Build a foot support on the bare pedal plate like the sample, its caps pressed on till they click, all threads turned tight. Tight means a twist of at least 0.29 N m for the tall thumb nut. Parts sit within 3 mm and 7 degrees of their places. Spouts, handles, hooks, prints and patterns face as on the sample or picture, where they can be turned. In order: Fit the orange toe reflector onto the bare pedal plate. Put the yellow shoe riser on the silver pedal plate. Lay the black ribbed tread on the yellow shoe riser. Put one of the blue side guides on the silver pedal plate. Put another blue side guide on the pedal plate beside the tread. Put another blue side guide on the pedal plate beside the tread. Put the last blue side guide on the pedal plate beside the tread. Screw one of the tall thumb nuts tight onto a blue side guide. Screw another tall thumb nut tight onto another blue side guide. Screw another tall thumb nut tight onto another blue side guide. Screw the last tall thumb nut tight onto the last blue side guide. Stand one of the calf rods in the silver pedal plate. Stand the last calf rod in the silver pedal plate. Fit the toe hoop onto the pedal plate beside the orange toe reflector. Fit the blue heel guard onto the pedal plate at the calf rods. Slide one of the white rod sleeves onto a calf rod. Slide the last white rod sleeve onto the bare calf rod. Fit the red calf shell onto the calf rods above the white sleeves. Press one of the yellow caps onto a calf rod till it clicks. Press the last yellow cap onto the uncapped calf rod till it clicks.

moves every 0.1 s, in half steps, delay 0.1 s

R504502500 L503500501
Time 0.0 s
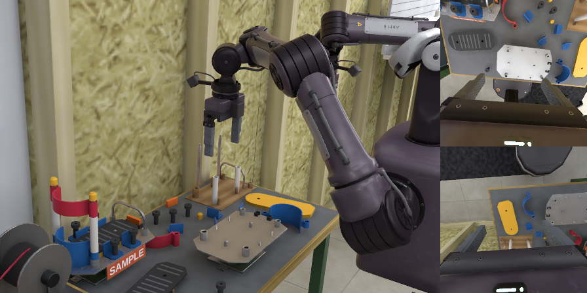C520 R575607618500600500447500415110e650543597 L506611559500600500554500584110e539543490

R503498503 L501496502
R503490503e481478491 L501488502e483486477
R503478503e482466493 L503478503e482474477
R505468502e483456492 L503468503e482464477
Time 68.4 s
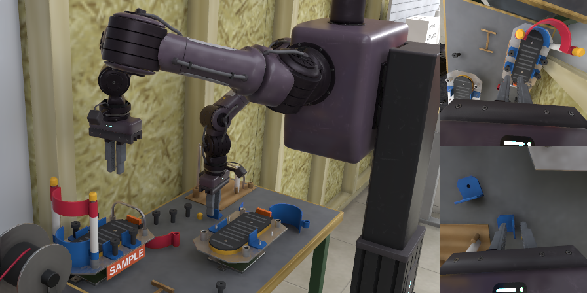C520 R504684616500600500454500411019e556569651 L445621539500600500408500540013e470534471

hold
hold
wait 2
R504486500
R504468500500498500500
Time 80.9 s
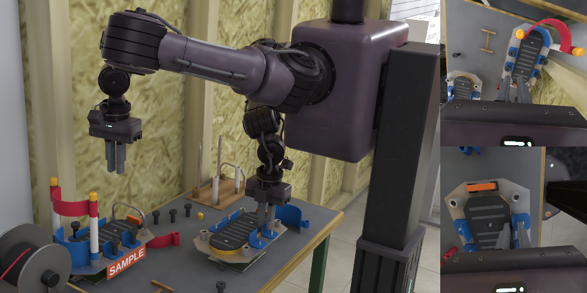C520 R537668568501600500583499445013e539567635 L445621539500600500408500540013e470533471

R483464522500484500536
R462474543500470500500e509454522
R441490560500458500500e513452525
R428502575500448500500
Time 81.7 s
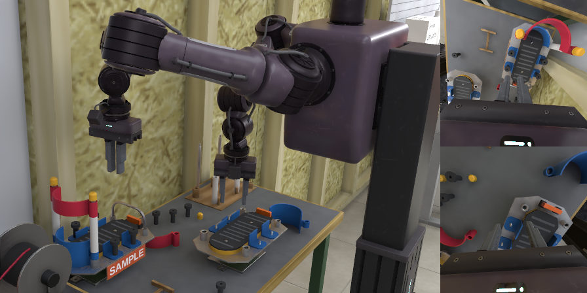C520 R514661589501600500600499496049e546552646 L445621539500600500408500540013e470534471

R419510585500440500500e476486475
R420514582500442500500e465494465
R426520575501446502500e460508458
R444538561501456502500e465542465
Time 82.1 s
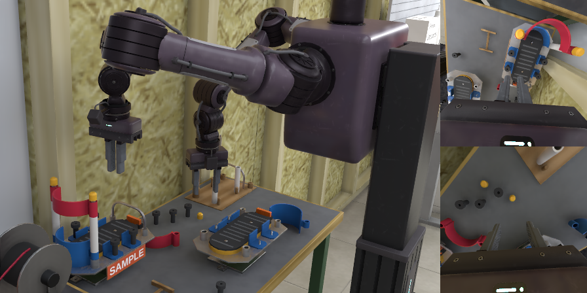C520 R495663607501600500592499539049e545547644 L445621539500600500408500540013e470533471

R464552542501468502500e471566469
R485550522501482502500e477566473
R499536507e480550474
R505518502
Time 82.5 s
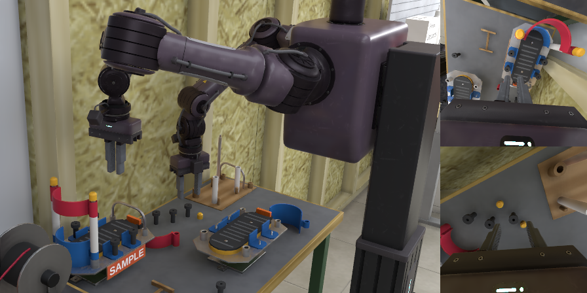C520 R485672617500600500579500561049e542556641 L445621539500600500408500540013e471533471

R504506500
R504502500500500500500
hold
R505504502
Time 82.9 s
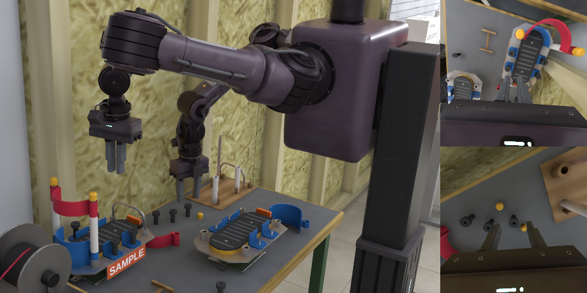C520 R484675617500600500579500561049e542558641 L445621539500600500408500540013e471533471

R507514501
R508526499
R506530499
R505526502
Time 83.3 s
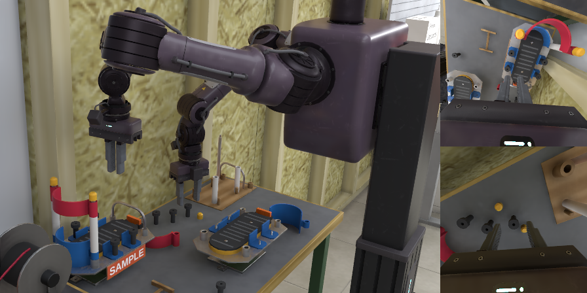C520 R485678617500600500579500561049e542560640 L445621539500600500408500540013e471533471

R507516501
hold
R505500502
R505500502500500500460
R505500502500500500460
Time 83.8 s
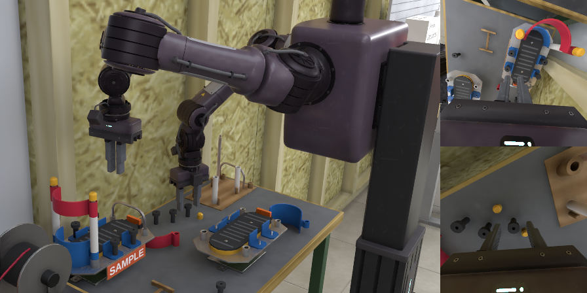C520 R485681617500600500579500561049e541562639 L445621539500600500408500540013e471533471

R504500500500500500460
R504500500500500500460
R505502502500500500467
R505502502
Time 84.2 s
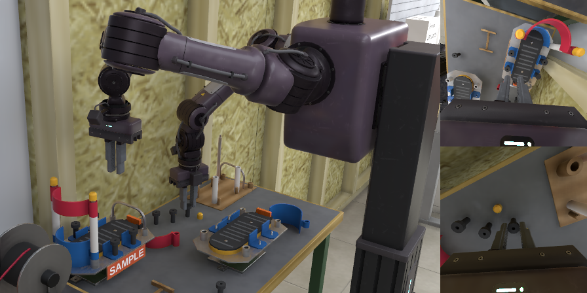C520 R485681617500600500579500561022e541562639 L445621539500600500408500540013e471533471

hold
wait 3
R507486501
R507464501
R505432502500498500500
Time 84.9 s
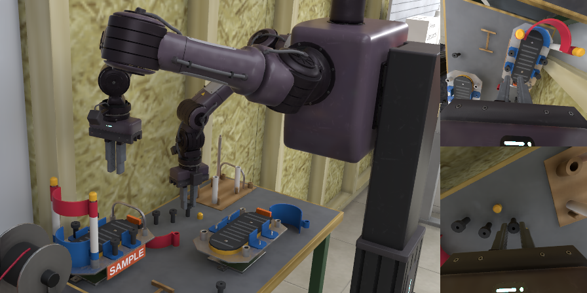C520 R485680617500600500579500561022e541561640 L445621539500600500408500540013e470533471

R509410496500492500500
R517408488500476500500
R528424479500456500500
R540450467500432500500e487452480
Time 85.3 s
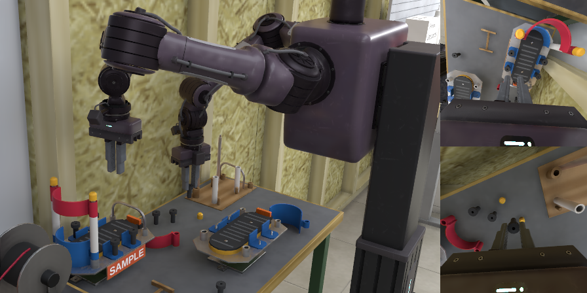C520 R486662616500600500573500568022e545549644 L445621539500600500408500540013e471533471

R550476459499414498500
R554490453500406500500
R554496453500404500500
R555496455500402500500
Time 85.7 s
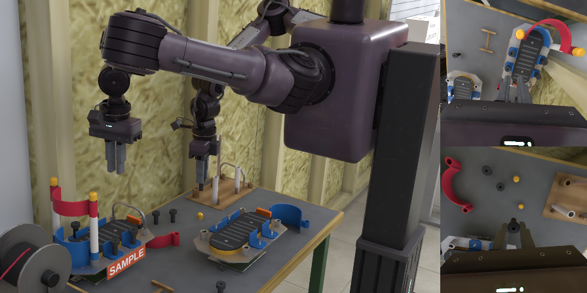C520 R495655607500600500522500598022e546538644 L445621539500600500408500540013e471533471

R555496455500402500500
R555496455500404500500e477496473
R554496453500404500500
R556498452499404498500
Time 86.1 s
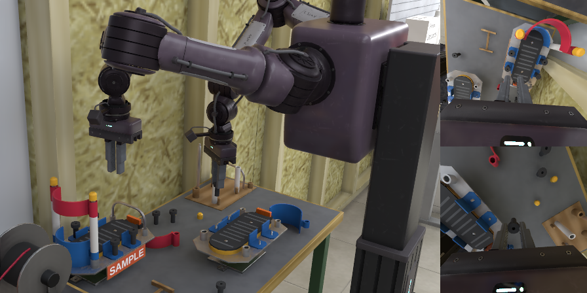C520 R507653597500600500449500586022e545533640 L445621539500600500408500540013e470533471

R554496453500402500500
R554496453500402500500
R554496453500404500500
R554496453499404498500e473480446
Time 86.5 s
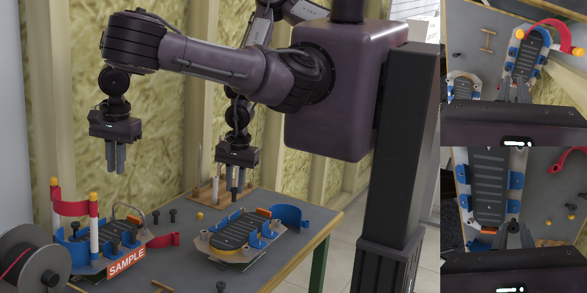C520 R518652586500600500404500529022e542528634 L445621539500600500408500540013e470533471

R555496455500402500500e474480439
R554498453498404501500e476484439
R554498453497404499500e477492442
R553498456500406500500e477512462
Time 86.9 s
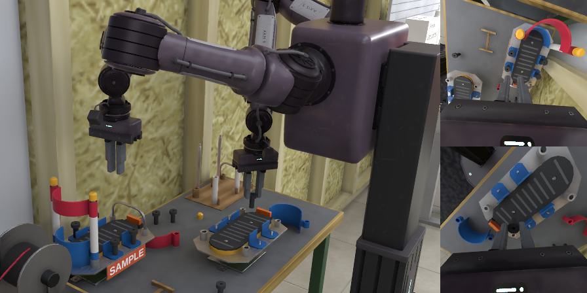C520 R530651576500600500410500457022e538522622 L445621539500600500408500540013e470533471

R551504456500410500500e476530475
R541518465500426500500e473542479
R531532476500448500500e474552485
R518538486500472500500e480558498
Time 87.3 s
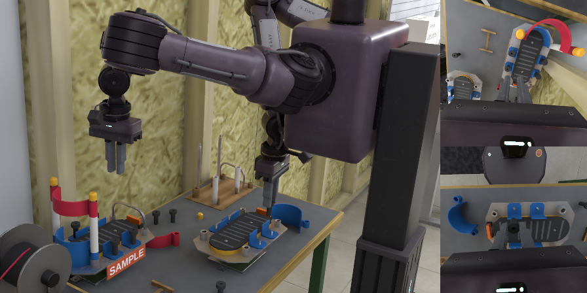C520 R540652567500600500455500411022e533527616 L445621539500600500408500540013e470533471

R509536496e487546501
R503522501e494524502
R503508501e498508501
hold
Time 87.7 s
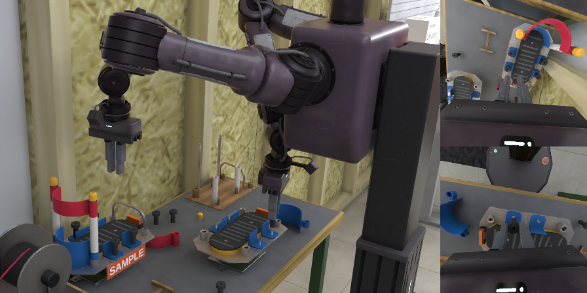C520 R542659565501600500467500406022e530536615 L445621539500600500408500540013e470533471

hold
hold
hold
R503510501501500502500e498514501
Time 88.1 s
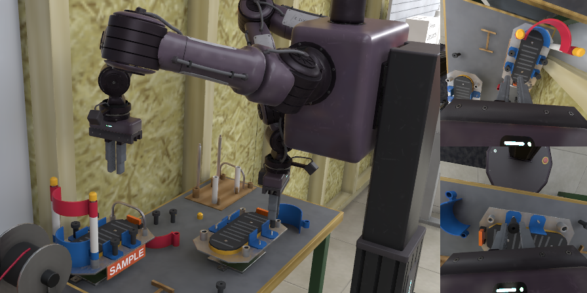C520 R542659565500600500467500406022e530536615 L445621539500600500408500540013e470533471

R503516501e497524503
R503516501e498524512
R503514501e499524509
R504514500e499518507
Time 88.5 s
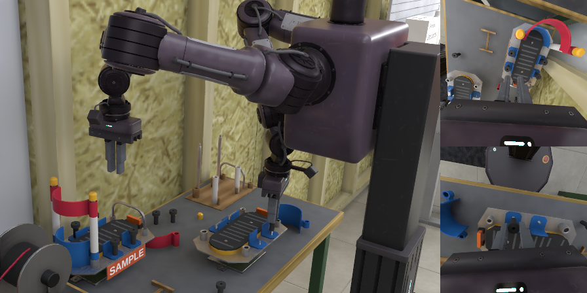C520 R541662565500600500467500406022e529541617 L445621539500600500408500540013e470533471

R504514500
hold
hold
hold
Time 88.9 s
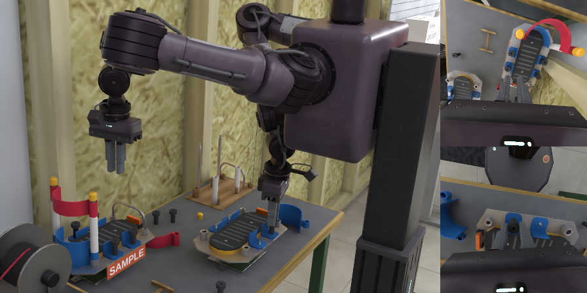C520 R542663565500600500467500406022e529543618 L445621539500600500408500540013e470533471

R503504501
R503506501
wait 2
R503506501501548502500
R503506501501596502500
R503504501500612500500
R503504501500614500500
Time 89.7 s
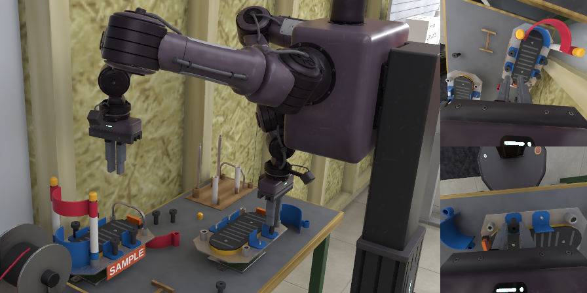C520 R542663565500600500436500423022e530546620 L445621539500600500408500540013e470533471

R504504500501616502500
R504504500500616500500
R503504501500614500500
R503504501500614500500
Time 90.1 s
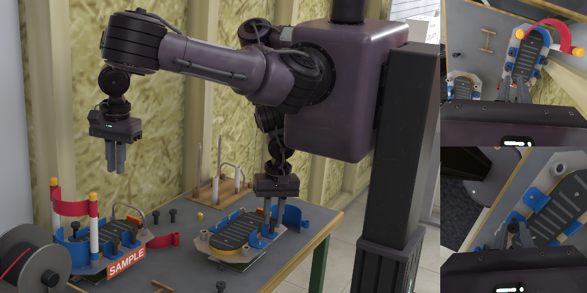C520 R542663565500600500400500498022e532554627 L445621539500600500408500540013e470533471

R503504501500616500500
R503504501500616500500
R503504501500614500500
R502504499501614502500
